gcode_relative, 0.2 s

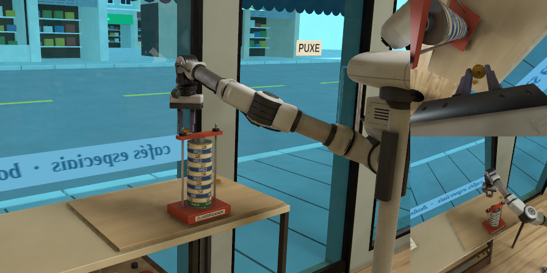R 808 300 284, 0 0 -100, 72 70 0, 29. Base. Camera -448 1136 583, 79 -58 -21, -59 -81 1

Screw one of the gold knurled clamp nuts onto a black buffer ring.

G91 G1 X-23.0 Y15.1 Z15.8 A0.1 B-0.1 C7.6 S0.0
